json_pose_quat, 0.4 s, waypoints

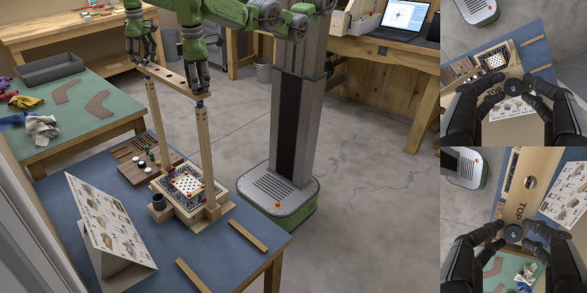R 682 -118 1262, 0 0 -100, 94 33 0, 28, tips 18 -22 147, 18 22 147, -18 21 146, -18 -22 146. L 681 209 1261, 0 0 -100, 41 91 -1, 28, tips 18 22 147, 18 -22 147, -18 -22 147, -18 22 146. Base. Camera 1172 916 1663, -50 -63 -60, -75 65 -6
{"right": {"position": [0.682, -0.118, 1.262], "rotation": [0.001, 0.578, 0.816, 0.000], "gripper": 0.028, "thumb": [0.018, -0.022, 0.147], "index": [0.018, 0.022, 0.147], "middle": [-0.018, 0.021, 0.146], "ring": [-0.018, -0.022, 0.146]}, "left": {"position": [0.681, 0.209, 1.261], "rotation": [0.002, -0.208, -0.978, 0.003], "gripper": 0.028, "thumb": [0.018, 0.022, 0.147], "index": [0.018, -0.022, 0.147], "middle": [-0.018, -0.022, 0.147], "ring": [-0.018, 0.022, 0.146]}, "base": [0.000, 0.000, 0.000]}

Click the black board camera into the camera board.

{"right": {"position": [0.682, -0.119, 1.267], "gripper": 0.034, "thumb": [0.018, -0.027, 0.147], "index": [0.018, 0.027, 0.147], "middle": [-0.018, 0.027, 0.146], "ring": [-0.018, -0.027, 0.146]}, "left": {"position": [0.681, 0.209, 1.266], "gripper": 0.029, "middle": [-0.018, -0.023, 0.147], "ring": [-0.018, 0.023, 0.146]}}
